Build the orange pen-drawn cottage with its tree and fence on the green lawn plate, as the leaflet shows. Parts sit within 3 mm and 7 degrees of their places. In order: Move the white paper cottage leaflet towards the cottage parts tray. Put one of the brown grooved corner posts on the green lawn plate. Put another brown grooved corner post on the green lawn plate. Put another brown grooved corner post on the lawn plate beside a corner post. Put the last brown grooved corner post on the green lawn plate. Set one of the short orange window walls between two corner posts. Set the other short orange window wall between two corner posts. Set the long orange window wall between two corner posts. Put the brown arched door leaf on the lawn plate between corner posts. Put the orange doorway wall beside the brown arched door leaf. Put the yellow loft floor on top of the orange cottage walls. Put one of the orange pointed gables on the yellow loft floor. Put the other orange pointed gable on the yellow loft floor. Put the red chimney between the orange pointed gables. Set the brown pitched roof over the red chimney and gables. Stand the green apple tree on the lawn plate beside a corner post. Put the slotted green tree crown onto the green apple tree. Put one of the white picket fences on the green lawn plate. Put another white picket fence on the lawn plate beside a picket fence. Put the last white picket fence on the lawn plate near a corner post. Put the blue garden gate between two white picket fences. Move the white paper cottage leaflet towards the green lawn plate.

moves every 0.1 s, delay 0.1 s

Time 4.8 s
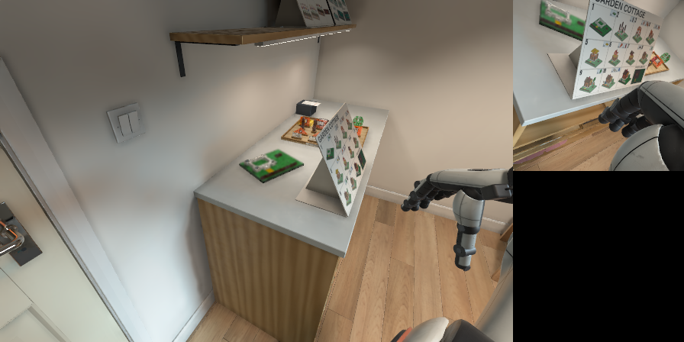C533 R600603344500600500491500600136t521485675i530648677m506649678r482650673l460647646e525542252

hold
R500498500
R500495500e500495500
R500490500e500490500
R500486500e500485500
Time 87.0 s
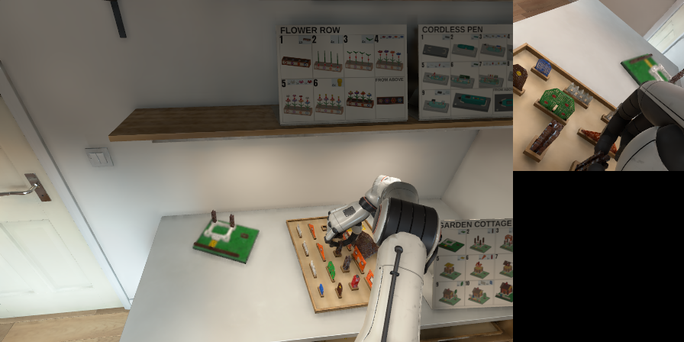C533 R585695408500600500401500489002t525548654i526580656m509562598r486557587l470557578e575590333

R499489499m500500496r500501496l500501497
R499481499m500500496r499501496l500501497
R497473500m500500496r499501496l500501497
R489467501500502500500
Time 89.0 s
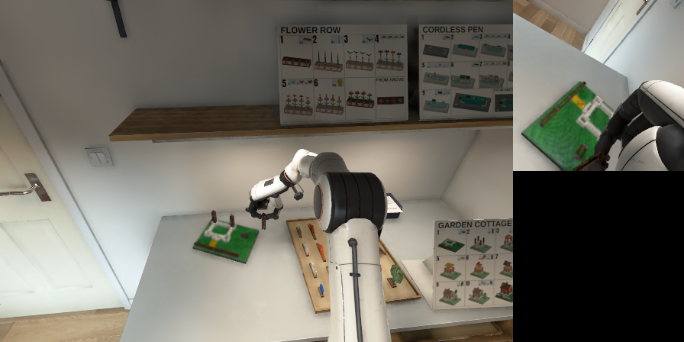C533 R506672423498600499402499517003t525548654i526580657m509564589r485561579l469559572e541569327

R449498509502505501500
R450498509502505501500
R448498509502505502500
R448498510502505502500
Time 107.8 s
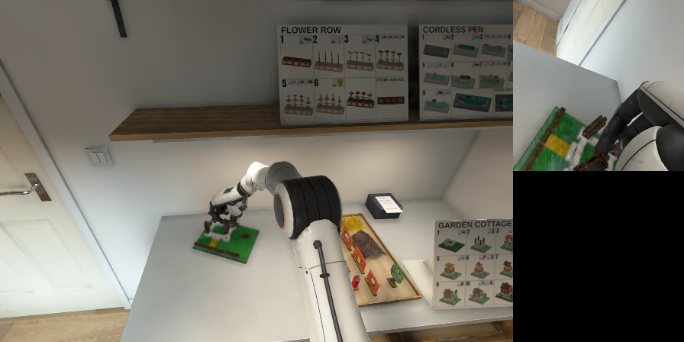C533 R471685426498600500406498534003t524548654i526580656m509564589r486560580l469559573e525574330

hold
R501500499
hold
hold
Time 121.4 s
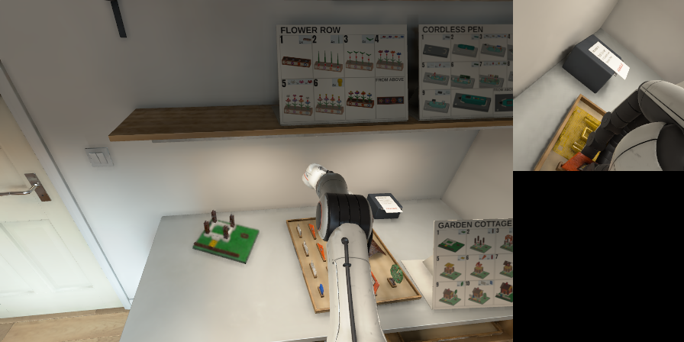C533 R596693447506600501599494512000t522555678i534576679m509577679r486557594l469556584e548592342

Rt502523491i497491496m499492495r500500496l501501496
Rt503532487i496487494m499489493r500500496
Rt503530488r500500496l501501496
Ri497485494m499488493r500500496l501501497
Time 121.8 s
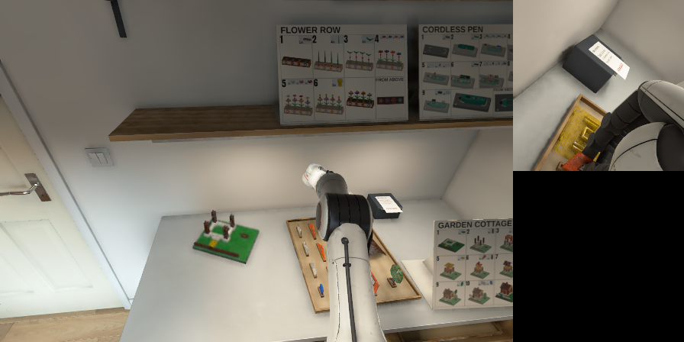C533 R596693447506600500599494512000t521557676i533576678m509576677r486557590l470556581e548592342

Rr500501496l501501497
R500496499r500501496l500501497
R500492499
R497486499500499500500m498487494r500501496l500501497
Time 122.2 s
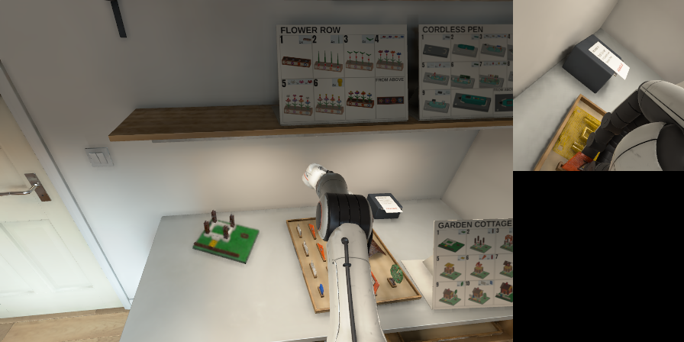C533 R596693447506600500599494512000t521558676i534575678m509576677r486558586l470558577e548592342

R493481498500497500500
R484479498500493500500r500501497l500501497
R473480498500489500500r499502497
R464482498500485500500
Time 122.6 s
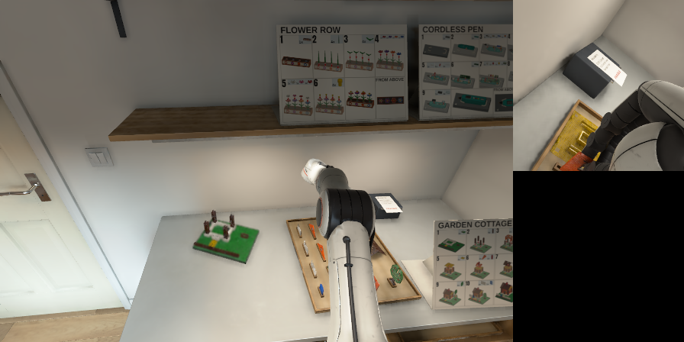C533 R592686447506600501598494518000t521558676i534575678m508576678r486558582l469559574e547586339

R461485497500483500500
R461486496501482500500
R462487497501482500500
R464487497500482500500
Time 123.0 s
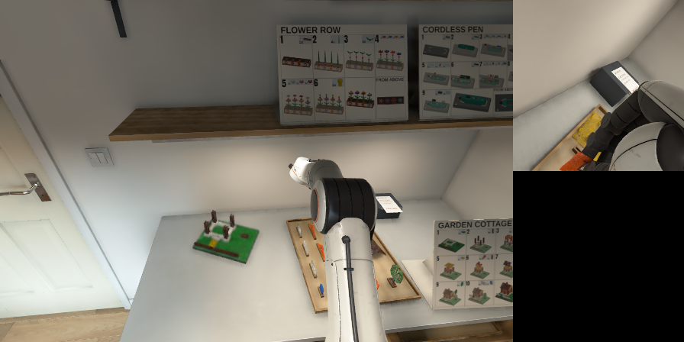C533 R574679446507600503589493545000t521558676i534575678m508576678r485560580l469559573e540572330

R466488497500481501500
R467488497500481501500
R468489497500481501500
R469489498500481501500
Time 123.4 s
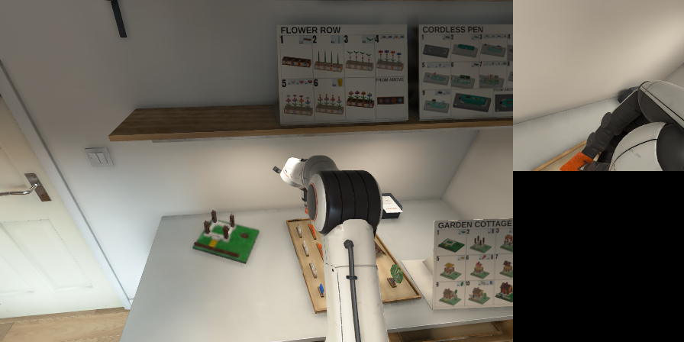C533 R558674445506600505573492568000t521558676i534575678m508576678r485560580l469559573e537564323

R471490498500482501500
R471490498500482501500
R470490498500481501500
R471491497501481501500
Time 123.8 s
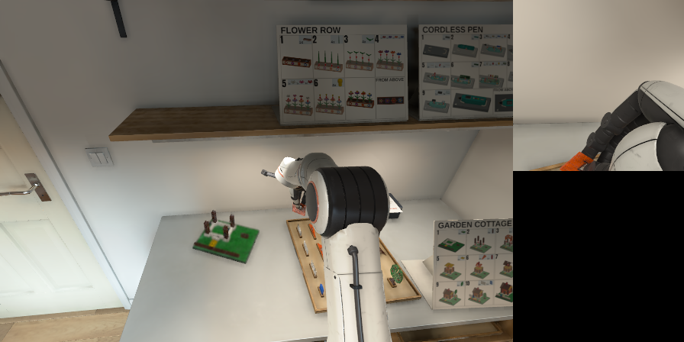C533 R547671445505600506554493584000t521558676i534575678m508576678r485560580l469559573e536561319

R472492497501481501500
R472493498500481501500
R472494499500482501500
R471494498500481502500
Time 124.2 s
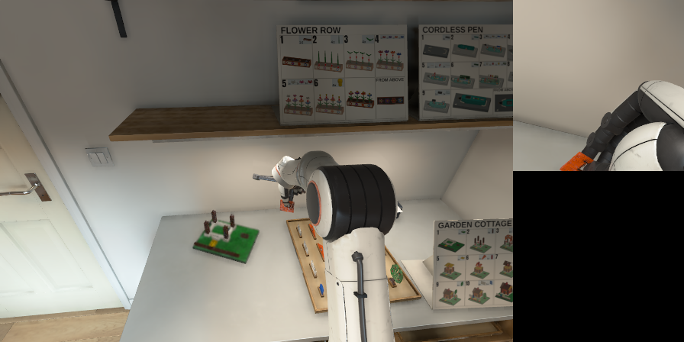C533 R534667444503600507527492596000t521558676i534575678m508576678r485560580l469559573e535558315

R472494498500482502500
R474495499500482501500
R473497499500482501500
R473498498500483502500
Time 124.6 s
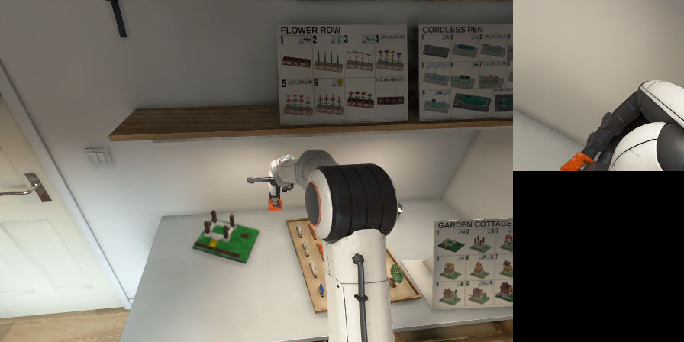C533 R521665444501600507500493600000t521558676i534575678m508576678r485560580l469559573e534557314

R472498498500483502500
R472498498500482501500
R470498499500481501500
R470499499500481502500
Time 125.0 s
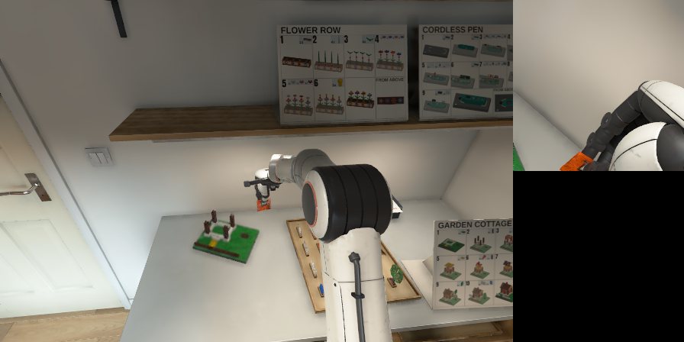C533 R507665443499600507470493595000t521558676i534575678m508576678r485560580l469559573e533559316

R469500499500481502500
R468501498500481502500
R467501498500481502500
R467501499500481502500
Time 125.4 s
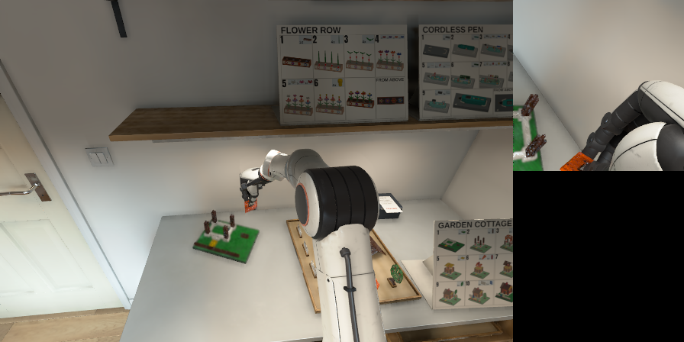C533 R494665442497600507447493584000t521558676i534575678m508576678r485560580l469559573e532562319

R465502499500481501500
R463502498500481501500
R462502498500481502500
R463502498500482502500
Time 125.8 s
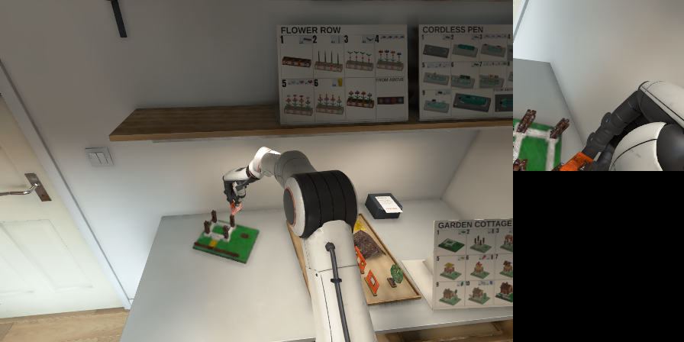C533 R479666442496600506425493565000t521558676i534575678m508576678r485560580l469559573e528568325

R461503498500482501500
R460502498500483501500
R465502498499486502500
R471501498499489502500
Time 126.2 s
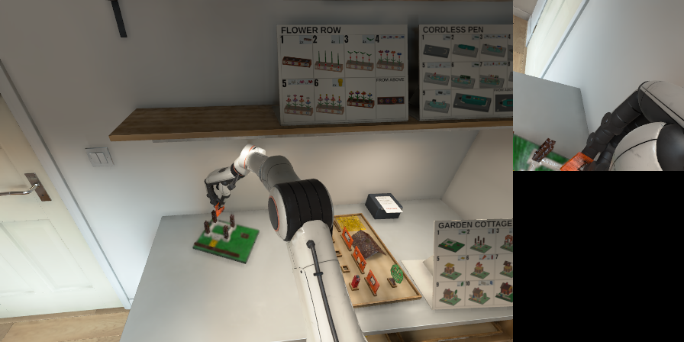C533 R460668441494600504409493540000t521558676i534575678m508576678r485560580l469559573e521581334

R481501499500493501500
R489499499500496501500
R496499499t504528489i496484493m500487493r500501499
hold
